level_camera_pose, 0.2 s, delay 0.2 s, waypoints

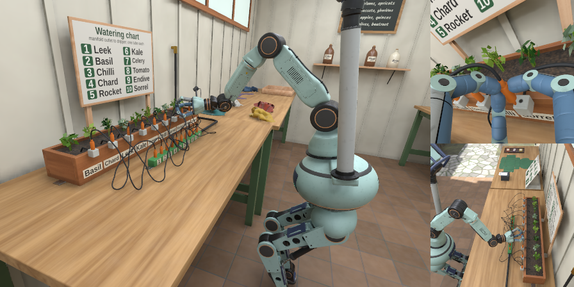R -190 256 1179, -99 14 -8, 8 85 51, 7, tips 0 -10 130, 12 9 133, -10 0 131. Base. Camera 418, 2 35 94, 100 -6 0
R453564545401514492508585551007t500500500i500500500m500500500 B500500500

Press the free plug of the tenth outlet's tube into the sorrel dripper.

R450564545401513492507585552000t500503499i489492494m509501496
